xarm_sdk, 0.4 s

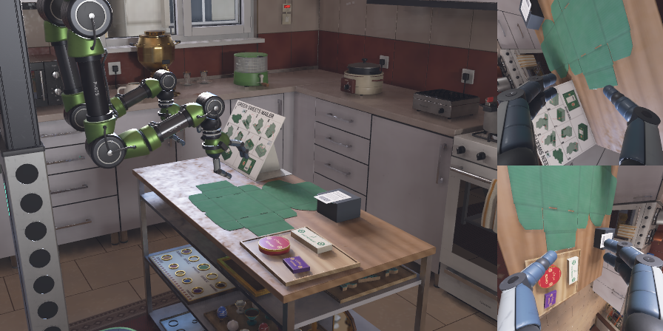R 503 -207 1040, 65 14 -74, 73 17 67, 70, tips 0 -44 145, 12 43 147, -12 43 147. L 502 202 1042, 55 -34 -77, -65 40 -64, 70, tips 0 44 146, 12 -43 147, -12 -43 147. Base. Camera -268 -1815 1631, 43 85 -32, 89 -45 0
right.set_servo_cartesian([502.8, -206.9, 1040.2, 138.2, 0.6, 102.4])
right.set_gripper_position(470)
right.move_thumb(0.0, -44.0, 145.4)
right.move_index(11.5, 42.8, 146.8)
right.move_middle(-11.5, 42.8, 146.8)
left.set_servo_cartesian([501.6, 201.8, 1041.9, -140.0, 0.1, -121.5])
left.set_gripper_position(469)
left.move_thumb(0.0, 44.0, 145.5)
left.move_index(11.5, -42.6, 146.8)
left.move_middle(-11.5, -42.6, 146.8)
base.move(0.0, 0.0, 0.0)

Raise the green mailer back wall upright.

right.set_servo_cartesian([502.8, -206.8, 989.8, 138.2, 0.6, 102.4])
right.set_gripper_position(476)
right.move_thumb(0.0, -44.3, 145.4)
right.move_index(11.5, 43.4, 146.8)
right.move_middle(-11.5, 43.4, 146.8)
left.set_servo_cartesian([501.7, 202.6, 991.0, -139.9, 0.0, -121.5])
left.set_gripper_position(471)
left.move_thumb(0.0, 44.5, 145.3)
left.move_index(11.5, -43.4, 146.8)
left.move_middle(-11.5, -43.4, 146.8)
base.move(-0.1, -0.2, 0.0)
